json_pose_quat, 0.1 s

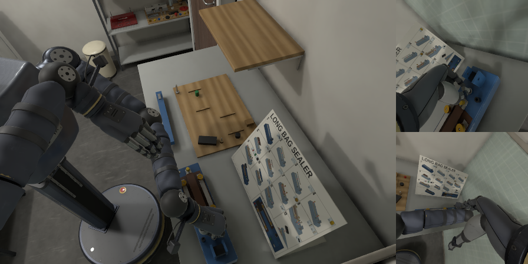R 440 29 439, 0 0 -100, 100 0 0, 96, tips 15 -12 123, 21 106 124, 4 106 125, -13 107 122, -28 104 102. L 655 -63 115, -1 0 -100, -99 -13 1, 1, tips 15 -35 124, 16 -58 126, 6 -45 63, -10 -42 56, -22 -42 51. Camera 728 -245 931, -24 55 -80, 95 30 -8
{"right": {"position": [0.440, 0.029, 0.439], "rotation": [0.000, -0.707, -0.707, 0.000], "gripper": 0.096, "thumb": [0.015, -0.012, 0.123], "index": [0.021, 0.106, 0.124], "middle": [0.004, 0.106, 0.125], "ring": [-0.013, 0.107, 0.122], "little": [-0.028, 0.104, 0.102]}, "left": {"position": [0.655, -0.063, 0.115], "rotation": [0.003, 0.751, -0.660, -0.001], "gripper": 0.001, "thumb": [0.015, -0.035, 0.124], "index": [0.016, -0.058, 0.126], "middle": [0.006, -0.045, 0.063], "ring": [-0.010, -0.042, 0.056], "little": [-0.022, -0.042, 0.051]}}

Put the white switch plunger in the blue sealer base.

{"left": {"position": [0.656, -0.063, 0.113], "rotation": [-0.001, 0.751, -0.660, 0.000], "gripper": 0.000, "thumb": [0.016, -0.044, 0.121], "index": [0.018, -0.050, 0.122], "middle": [0.006, -0.045, 0.062], "ring": [-0.011, -0.042, 0.057], "little": [-0.022, -0.042, 0.050]}}
